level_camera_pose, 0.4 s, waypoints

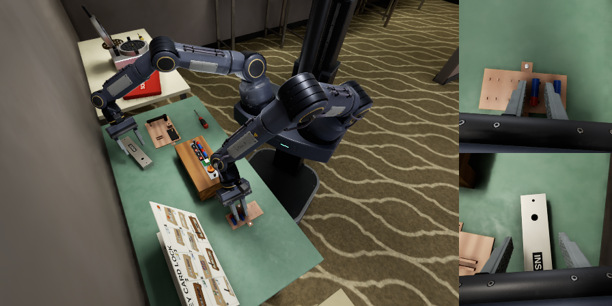R -416 724 654, 36 85 -38, -72 0 -70, 66. L 32 761 362, 26 85 -46, -87 0 -49, 25. Base. Camera 783, -1 76 65, 100 1 0
R396681414536585462428500430066 L508690340526585454413500451025 B500500500

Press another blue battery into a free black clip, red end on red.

L508690341526585454413500451000
